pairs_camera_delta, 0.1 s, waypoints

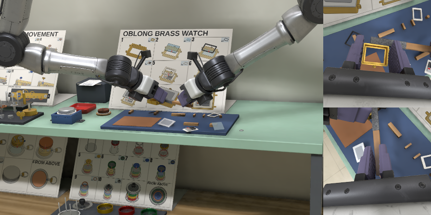R 72 -25 1643, -51 43 74, 74 -22 64, 11. L -16 -39 1714, 65 41 65, 65 16 -75, 45. Base. Camera 1331, -5 -97 -25

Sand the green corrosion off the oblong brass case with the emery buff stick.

R: position x=+3 y=+1 z=-4 rotation rx=-0.7 ry=-0.2 rz=-0.5 grip=-11 | L: position x=+0 y=-1 z=+1 rotation rx=+0.4 ry=-0.1 rz=-0.1 grip=-10 | base forward=+0 left=+0 turn_left=+0.0
